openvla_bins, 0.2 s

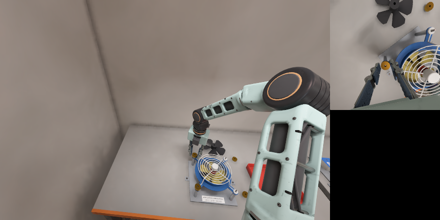R 170 250 779, 0 81 58, 89 27 -37, 34. Base. Camera 1575, 0 -81 -59

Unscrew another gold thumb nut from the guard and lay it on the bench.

128 128 128 128 128 128 78 128 128 128
